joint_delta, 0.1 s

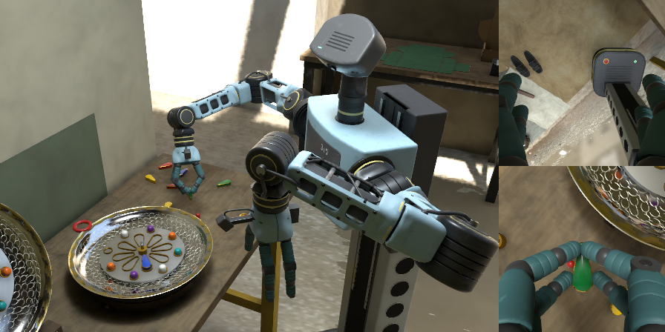R joints 38 84 -46 113 107 -73 25, 402 -295 116, 1 44 -90, 100 -3 -1, 0, tips 19 -8 127, 19 7 127, -19 18 131, -19 -17 131. L joints 161 74 -131 118 118 -107 131, 353 324 334, 0 0 -100, 0 -100 0, 112, tips 19 66 131, 19 -66 131, -19 -66 131, -19 66 131. Torso joints 683. Base. Camera 567 944 919, -24 -83 -50, -96 27 1

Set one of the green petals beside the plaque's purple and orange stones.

R602366476512367488817500t500501500i500498499m500486494r500514494 L500501500500500500500500
